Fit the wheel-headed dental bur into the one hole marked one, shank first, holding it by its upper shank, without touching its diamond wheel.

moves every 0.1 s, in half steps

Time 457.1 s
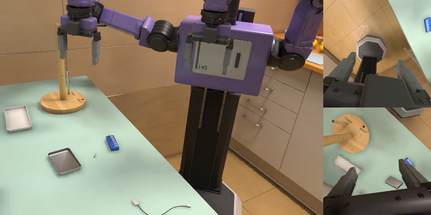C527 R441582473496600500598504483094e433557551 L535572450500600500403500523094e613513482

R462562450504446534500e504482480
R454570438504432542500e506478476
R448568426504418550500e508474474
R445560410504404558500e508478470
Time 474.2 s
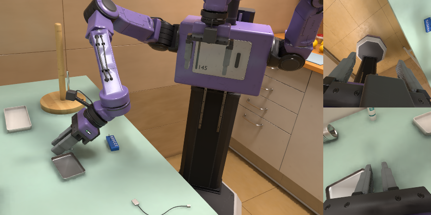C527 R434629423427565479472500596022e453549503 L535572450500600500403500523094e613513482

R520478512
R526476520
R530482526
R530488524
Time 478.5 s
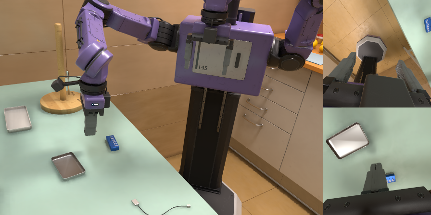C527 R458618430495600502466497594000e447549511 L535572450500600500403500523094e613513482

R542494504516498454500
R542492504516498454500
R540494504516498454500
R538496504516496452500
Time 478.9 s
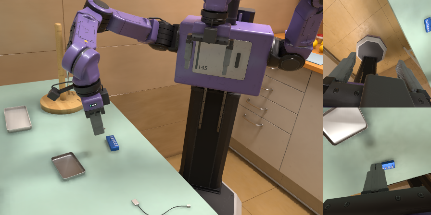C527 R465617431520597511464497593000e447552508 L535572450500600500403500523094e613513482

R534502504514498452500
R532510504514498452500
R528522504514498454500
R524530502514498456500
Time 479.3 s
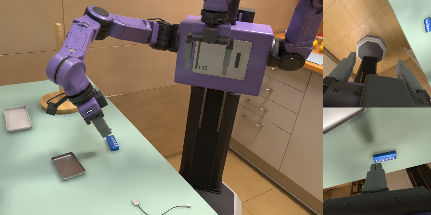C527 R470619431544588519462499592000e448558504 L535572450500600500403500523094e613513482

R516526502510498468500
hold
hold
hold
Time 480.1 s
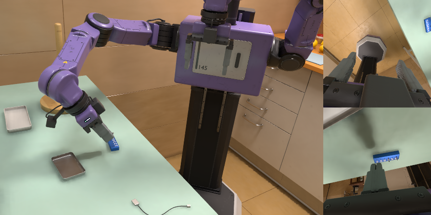C527 R471623431553582522461500592000e449562501 L535572450500600500403500523094e613513482

R502542502
R502536502
R500524500
R500516500
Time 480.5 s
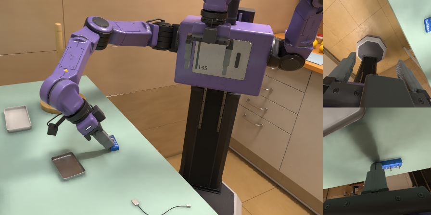C527 R471628432553582523461500592000e449565501 L535572450500600500403500523094e613513482

R500510500
R500508500
R500506500
hold
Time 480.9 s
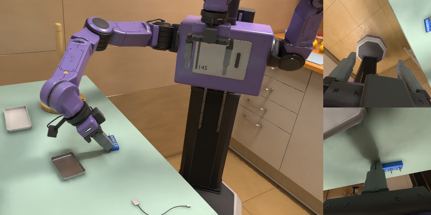C527 R471630432553582522461500592000e449566501 L535572450500600500403500523094e613513482

hold
hold
R500500500
R500498500
hold
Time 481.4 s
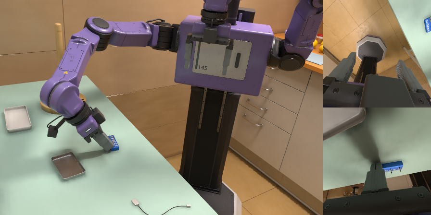C527 R471630432553582522461500592000e449566501 L535572450500600500403500523094e613513482

R500498500500500500523
hold
hold
hold
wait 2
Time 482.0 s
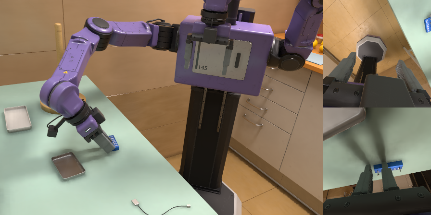C527 R471630432553582522461500592023e449566501 L535572450500600500403500523094e613513482

R502488500
R502474500
R500450500
R500432502500500500540
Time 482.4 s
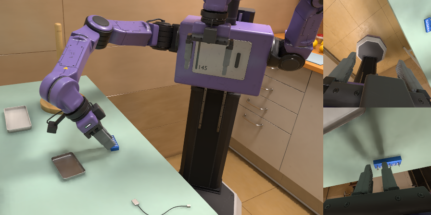C527 R471625432553582522461500592024e449564501 L535572450500600500403500523094e613513482

R506412508500500500540
R514402516500500500540
R522402526500500500530
R526412530
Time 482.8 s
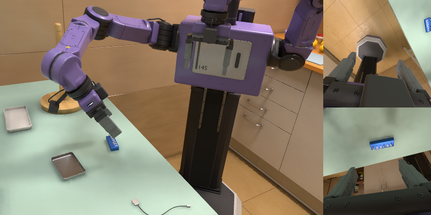C527 R473610434553582522461500592094e448558505 L535572450500600500403500523094e613513482

R520440524
hold
hold
hold
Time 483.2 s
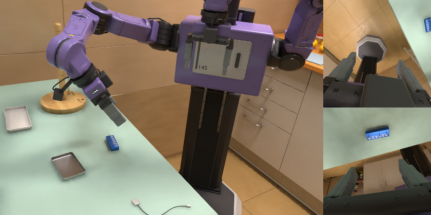C527 R475605436553582522461500592094e447554508 L535572450500600500403500523094e613513482

hold
hold
hold
hold
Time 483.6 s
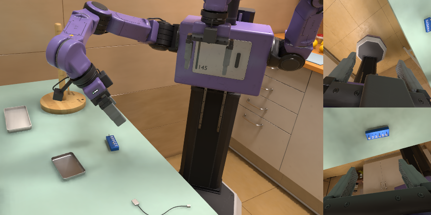C527 R475605436553582522461500592094e447554508 L535572450500600500403500523094e613513482

hold
hold
hold
hold
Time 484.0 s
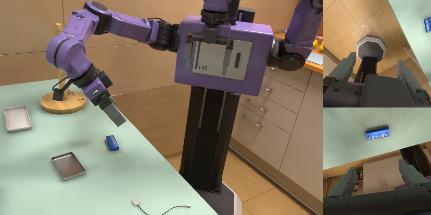C527 R475605436553582522461500592094e447554508 L535572450500600500403500523094e613513482

done
